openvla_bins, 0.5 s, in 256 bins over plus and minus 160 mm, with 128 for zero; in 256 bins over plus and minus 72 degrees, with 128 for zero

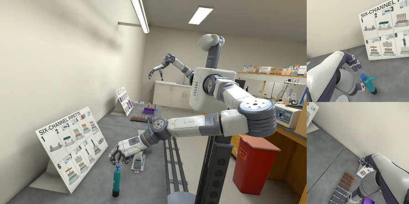R 24 -211 1424, -12 97 22, -99 -11 -4, 96, tips 15 -12 123, 21 106 124, 4 106 125, -13 107 122, -28 104 102. L -135 245 653, -38 86 35, 88 21 43, 38, tips 15 -20 124, 24 -73 125, 6 -73 125, -10 -40 66, -21 -39 59. Base. Camera 565, 12 -97 -22

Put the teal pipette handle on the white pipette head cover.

128 128 128 128 128 128 255 128 128 128 128 128 128 128 128 128 128 128 128 128 128 128 117 138 129 104 168 116 100 128 128 128 128 128 128 128 128 128 128 128 128 128 128 128 128 128 128
